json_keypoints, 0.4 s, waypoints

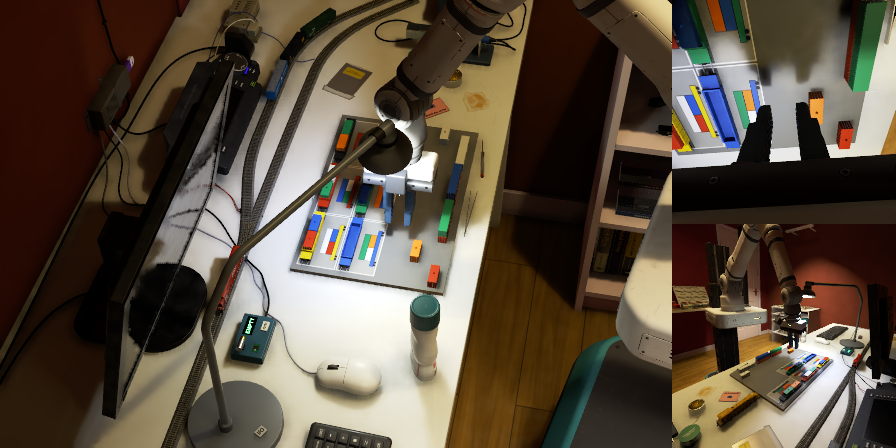R 550 87 68, -3 15 -99, -98 -21 0, 21. Base. Camera 68 1209 1421, 31 -59 -75, -90 -43 -4
{"arm": {"points": [554.6, 68.9, 186.2, 570.3, 91.5, 67.7, 530.6, 83.0, 67.7]}, "base": [0.0, 0.0, 0.000]}

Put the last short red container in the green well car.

{"arm": {"points": [474.2, 104.0, 162.4, 486.6, 144.2, 48.2, 446.8, 135.7, 48.1]}}
